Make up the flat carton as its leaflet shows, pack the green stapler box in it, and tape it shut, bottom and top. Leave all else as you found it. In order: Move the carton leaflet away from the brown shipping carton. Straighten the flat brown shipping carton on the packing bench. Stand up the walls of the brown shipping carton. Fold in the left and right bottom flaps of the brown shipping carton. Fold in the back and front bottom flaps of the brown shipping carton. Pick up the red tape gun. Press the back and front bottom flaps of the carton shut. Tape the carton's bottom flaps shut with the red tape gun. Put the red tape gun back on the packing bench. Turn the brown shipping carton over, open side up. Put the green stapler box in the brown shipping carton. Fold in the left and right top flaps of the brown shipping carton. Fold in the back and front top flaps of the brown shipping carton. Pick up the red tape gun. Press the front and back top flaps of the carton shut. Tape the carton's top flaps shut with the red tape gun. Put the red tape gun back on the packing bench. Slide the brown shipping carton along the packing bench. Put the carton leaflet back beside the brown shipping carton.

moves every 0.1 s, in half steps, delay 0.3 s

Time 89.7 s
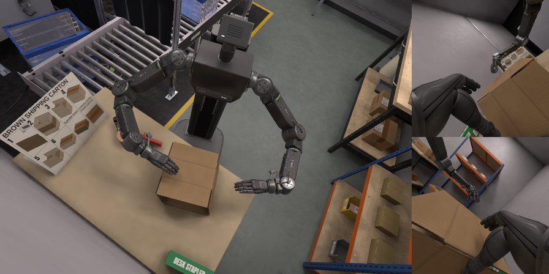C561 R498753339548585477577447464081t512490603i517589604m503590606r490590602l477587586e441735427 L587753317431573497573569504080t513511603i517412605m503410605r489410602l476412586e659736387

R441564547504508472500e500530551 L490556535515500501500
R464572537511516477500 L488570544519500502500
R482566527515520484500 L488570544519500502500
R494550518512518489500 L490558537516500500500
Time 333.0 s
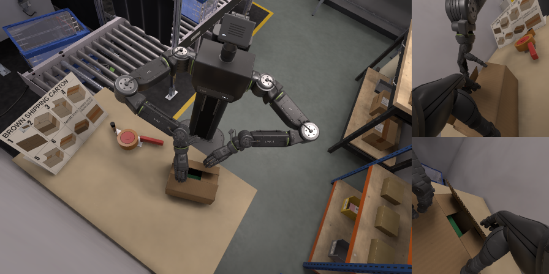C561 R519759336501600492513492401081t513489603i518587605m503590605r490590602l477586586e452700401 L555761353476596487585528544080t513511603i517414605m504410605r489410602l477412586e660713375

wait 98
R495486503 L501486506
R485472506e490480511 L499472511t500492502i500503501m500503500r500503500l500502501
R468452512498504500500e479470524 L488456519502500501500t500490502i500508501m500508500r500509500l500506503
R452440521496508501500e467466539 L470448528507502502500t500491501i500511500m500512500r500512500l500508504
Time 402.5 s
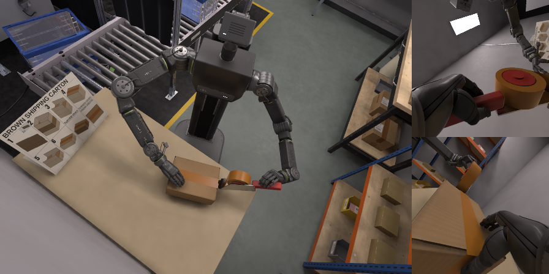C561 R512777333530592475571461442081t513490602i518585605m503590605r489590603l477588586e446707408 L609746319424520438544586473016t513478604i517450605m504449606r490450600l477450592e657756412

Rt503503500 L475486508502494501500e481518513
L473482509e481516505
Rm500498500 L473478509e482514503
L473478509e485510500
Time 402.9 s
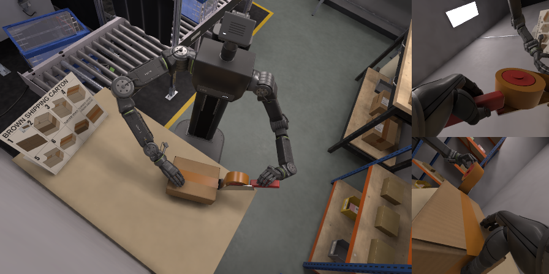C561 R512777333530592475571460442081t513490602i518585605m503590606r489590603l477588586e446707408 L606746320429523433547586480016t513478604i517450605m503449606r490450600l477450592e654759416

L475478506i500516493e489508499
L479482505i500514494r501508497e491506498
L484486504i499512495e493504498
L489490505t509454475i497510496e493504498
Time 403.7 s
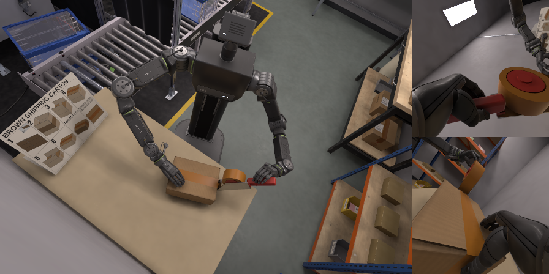C561 R512777333531592475571460442081t513490602i518585605m503590605r489590603l477588586e446707408 L601741321430524433548585480016t509481604i518453604m504451605r490449600l477447592e653760416

Ll500508498
Lt512453475
Lt512453474
hold
Lt512453474
hold
Lt513453474
Rt503503501
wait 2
L495494503l499508498
L491492504t513453473
L487490505l499509498
L485488506t514453473
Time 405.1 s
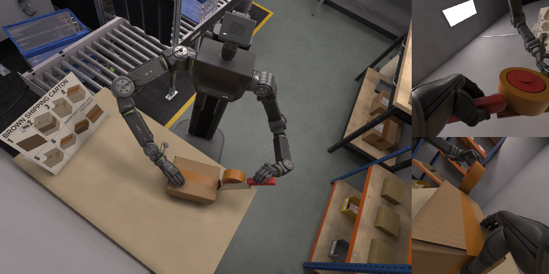C561 R512777333530592475571460442081t513490602i518585605m503589605r489590603l477588586e446707408 L601741321430524433549585480016t510481604i518453604m503451605r490449600l477447592e653760416

L487488505i499509496
L488490503i499508497m501505498
hold
hold
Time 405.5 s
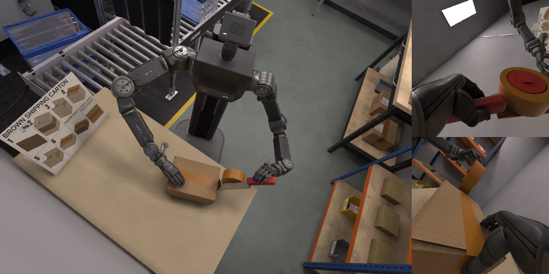C561 R512777333530592475571461442081t513490602i518585605m503589605r489590603l477588586e446707408 L600740322430524433549585480016t510482604i518454604m503451605r490450600l476448592e653760416

Lt515451472m500504498
Li500507497
hold
Lt516451472
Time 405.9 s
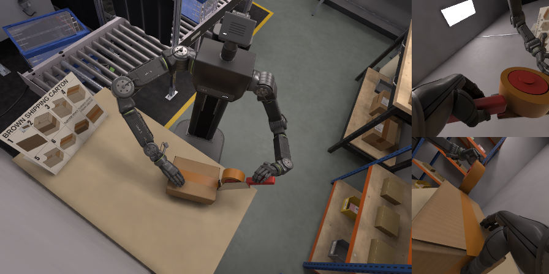C561 R512777333530592475571461442081t513490602i518585605m503589605r489590603l477588586e446707408 L599739322430525432550584480016t510482604i517454604m504452605r490450600l477448592e653760416

Li499507497
hold
hold
hold
Lm500503498
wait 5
Rm499500500
hold
Lm500503499
Rm501500500
hold
Ll500509497
hold
hold
Lr500508496
Ll499509498
hold
Lr500507497
hold
hold
Ll498509498
Rm500499501 Lt516451471
hold
Lm499502499
Rm499499500
hold
Lm500503499
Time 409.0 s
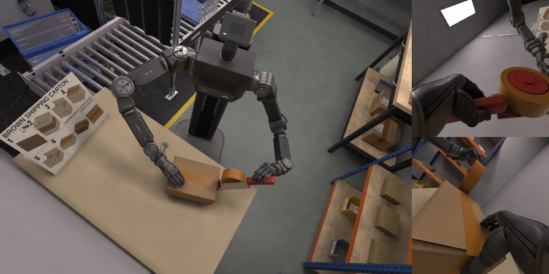C561 R512777333530592475571461442081t513490602i517585605m503589605r489590603l477588586e446707408 L599739322431525432550584480017t511482604i517454604m504451605r489450600l477448592e653760416

hold
Rm500499500
hold
hold
hold
hold
Rm501500500 Lm500502499
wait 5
Rm500499500
hold
Ll498508498
hold
hold
hold
Rm499500500
hold
hold
hold
hold
Lr500506497
hold
hold
Rm501499501
hold
hold
hold
hold
Rm500499500
hold
hold
Ll497508498
hold
hold
Lr501506498l498507498
hold
Rm500499499
Lm500502500l497508498
hold
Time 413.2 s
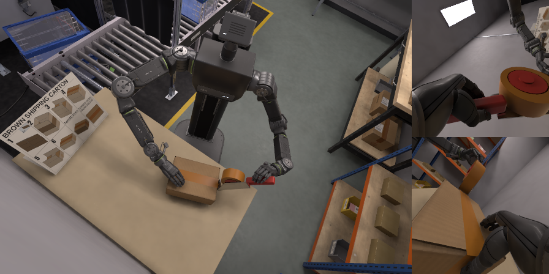C561 R512777333530592475571461442081t513490602i518585605m504590606r489590603l477588586e446707408 L599739322431525432550584480017t511482604i517454604m503451605r489449600l477448592e653760416

hold
Rm500500501 Lm500502499
Rm500501501
hold
hold
hold
hold
hold
Rm500499500
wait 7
Ri500490502
Rm499499500
hold
hold
hold
hold
hold
hold
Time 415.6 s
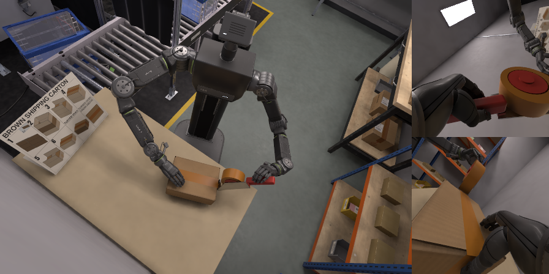C561 R512777333530592475571461442081t513490602i518585605m504590605r489590603l477588586e446707408 L599739322431525432550584480017t511482604i517454604m503451605r489449600l477448592e653760416

Rm501500500
hold
hold
hold
Ll498508498
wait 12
Li499508497
Rm499500501
hold
hold
Rm500499500 Ll497508498
hold
hold
hold
hold
hold
L493498506503500512500
Rm501499500 L494498508503498512500
L493498512502494510500i500507497
L493498514502492510500
L494498516502490510500
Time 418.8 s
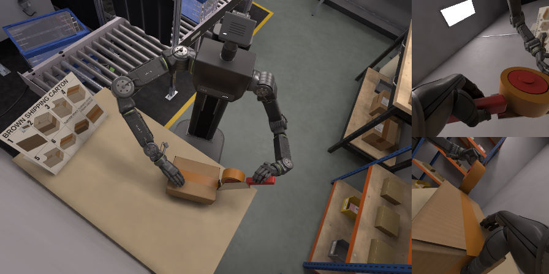C561 R512777333530592475571461442081t513490602i518585605m503590606r489590603l477588586e446707408 L599739322431525432550584480017t511482604i517454604m503451605r489449600l476448592e653760417

L494498516503488512500
L493498514503490512500
Rm500499500
L494498508501496510500
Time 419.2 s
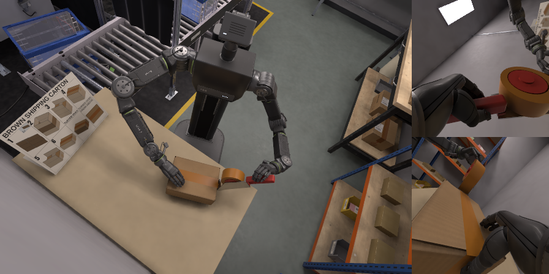C561 R512777333530592475571461442081t513490602i518585605m504590605r489590603l477588586e446707408 L599739323435525429551584483017t511482604i517454604m503451605r489449600l476448592e653761420

hold
hold
hold
hold
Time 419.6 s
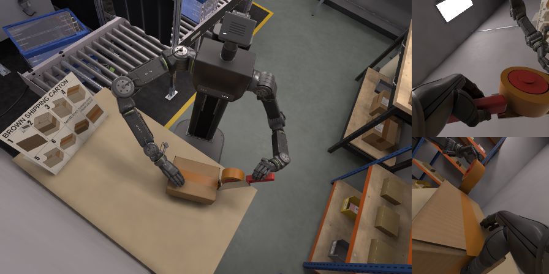C561 R512777333530592475571461442081t513490602i518585605m504590605r489590603l477588586e446707408 L599739324438525426551584485017t511482604i517454604m503451605r489449600l476448592e653762423

Ri499490502
hold
hold
hold
hold
hold
hold
Ri500490502m499500500
hold
hold
hold
hold
hold
Rm501500500
hold
hold
hold
hold
Ri500490502
hold
Rm500499500
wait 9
Lr500506498
hold
hold
Rm499500500
hold
hold
hold
hold
Rm501500500
hold
hold
L494500501
L494504501
L494510501
L494516501
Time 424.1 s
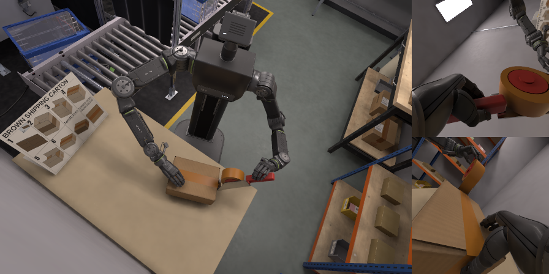C561 R512777333530592475571461442081t513490602i517585605m504590605r489590603l477588586e446707408 L599740325438525425551584485017t511482604i517454604m503451605r489449600l476448592e653762423

L494522501
L495526503
L495526503
Ri500490502 L495524503
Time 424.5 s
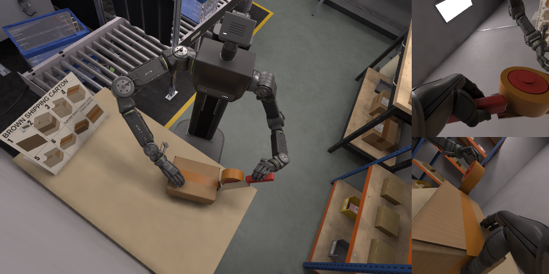C561 R512777333530592475571461442081t513490602i517585605m504590605r489590603l477588586e446707408 L599742324438524425551584485017t511482604i517454604m503451605r489449600l476448592e651763423

L494520501
L494514501
hold
hold
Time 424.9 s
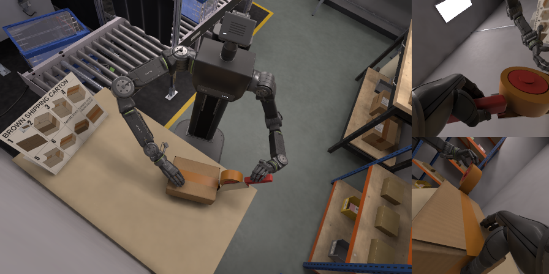C561 R512777333530592475571461442081t513490602i518585605m504590605r489590603l477588586e446707408 L599746324438524425551585485017t511482604i517454604m503451605r489449600l476448592e649764424

hold
hold
hold
hold
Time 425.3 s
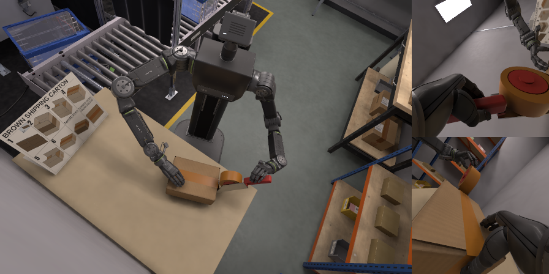C561 R512777333530592475571461442081t513490602i518585605m504590605r489590603l477588586e446707408 L599747324438524425551584485017t511482604i517454604m503451605r489449600l476448592e648765424

hold
hold
hold
hold
hold
hold
hold
hold
hold
hold
hold
hold
hold
hold
hold
hold
hold
hold
hold
hold
hold
Lr501507497
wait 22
L498494499501504504500
L500488494501508498500
L505478486500514485500e543464458
L507468480497518474500i500508496e560446443
L505454480496518462500i500510496e571428437
R499504504 L502442483495514456500t512454472i500513495m500504499
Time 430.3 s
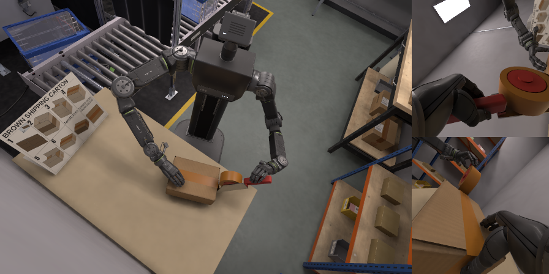C561 R512777333530592475571460442081t513490602i518585605m504590605r489590603l477588586e446707408 L599746323437527427555582483017t513481604i517453605m503450606r489449600l476448592e651762421

R493496506 L502430491493510456500t509456473i499518493m500505498l499505499
R484486508 L509424496493504463500t505459475i499522491m500507497l501503499
R469468510t503503500 L532424494496502474500t501462477i498525489l503502499
R456452513 L556428492496500484500t498464478i502526488
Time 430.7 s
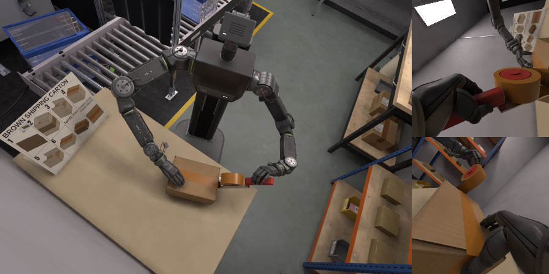C561 R512777333530592475571461442081t513490602i518585605m504590605r489590603l477588586e446707408 L600739320439541432571565475013t523473603i518445607m503448607r489451600l474453591e663750412

R446440514t498498501i500501500 L573434488i504527488m501508496r501504498l501499501e528450487
R444436514i500510498 L579442486t494465478l500499501e522458488
R453446512t497497500i500512497 L569452489e514468490
R465458509i500510498 L551466491t492465478e508480492
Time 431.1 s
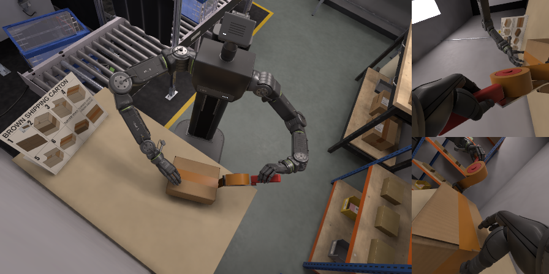C561 R506771334530592475571461441078t515492603i518576607m504590605r489590603l477588586e443701411 L607729318444547431579555473010t527470602i516445606m503449606r489453599l477454591e670739408

R479476507 L530478496e502490493
Lt491465478m501508496e500496494
R495494503 Lt491465478
L501496504t490465478
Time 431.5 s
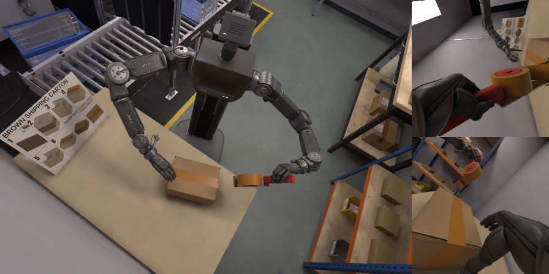C561 R500764336530592475571461441081t513490603i518589604m504590605r489590603l477588586e440694415 L617723316444547431579555473011t526470602i516445606m503449606r490453599l477454591e672735408

Lt490464478l503500500
Lt489464478m500510496
Ll504502499
Lt490463477i501526488l502502499
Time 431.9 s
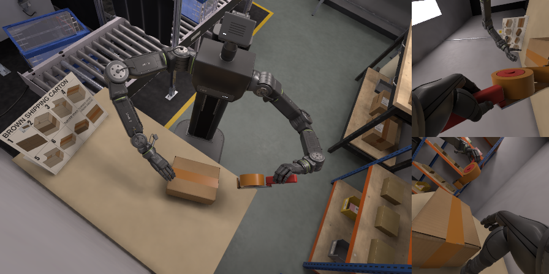C561 R499763336530592475571461441081t512489603i518589604m504590605r489590603l477588586e440694416 L618722316445547431579555473012t523472603i516445606m503448606r490451599l477453592e672735407

L497496505
L496496507t491461476i501524489l501501499
L496496507500500500500i500522490
hold
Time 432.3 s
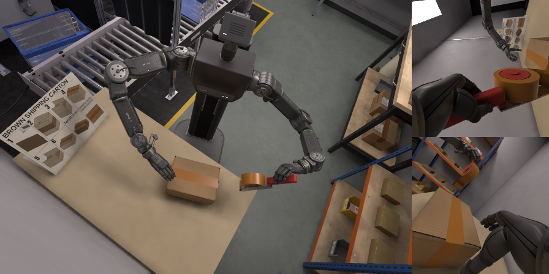C561 R499763336530592475571461441081t512489603i518589604m504590605r489590603l477588586e440694416 L617722316445547431579555473014t519475604i516447606m502449606r489450600l478450592e672735408

Li499519492r501507497l501503499
Li496513495m502509496
Li497510496
Lt505457477i501514494m501508496
